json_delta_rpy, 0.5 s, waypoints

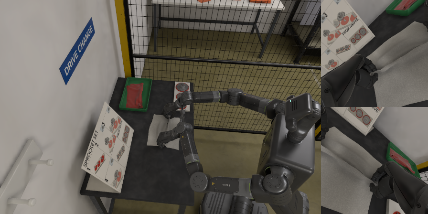R 661 -168 863, 1 1 -100, 96 29 1, 7, tips 16 35 121, 20 52 122, 4 63 123, -13 63 122, -28 65 110. L 602 33 863, 2 1 -100, -96 -29 -2, 0, tips 17 -46 119, 20 -60 124, 4 -60 123, -13 -60 122, -28 -62 109. Base. Camera 305 756 2073, 28 -61 -75, -90 -43 1

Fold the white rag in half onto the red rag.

{"right": {"position": {"x": 0.0, "y": 0.0, "z": -2.0}, "rotation": {"roll": -0.1, "pitch": 0.3, "yaw": -0.5}, "grip": 0.00, "thumb": {"thumb_x": 0.1, "thumb_y": 8.2, "thumb_z": -1.8}, "index": {"index_x": -0.4, "index_y": -13.3, "index_z": -1.3}, "middle": {"middle_x": 0.7, "middle_y": -13.7, "middle_z": 0.1}, "ring": {"ring_x": -0.1, "ring_y": -15.3, "ring_z": -0.6}, "little": {"little_x": 0.8, "little_y": -16.4, "little_z": -0.1}}, "left": {"position": {"x": 0.0, "y": 0.0, "z": -2.0}, "rotation": {"roll": -0.1, "pitch": 0.6, "yaw": 0.1}, "thumb": {"thumb_x": -0.7, "thumb_y": 0.4, "thumb_z": 1.6}, "index": {"index_x": 0.4, "index_y": 5.3, "index_z": -0.4}, "middle": {"middle_x": 0.0, "middle_y": 2.4, "middle_z": -0.1}, "ring": {"ring_x": 0.0, "ring_y": 3.9, "ring_z": 0.0}, "little": {"little_x": -0.1, "little_y": 4.6, "little_z": 0.0}}, "base": {"forward": 0.3, "left": -0.2, "turn_left": 0.0}}
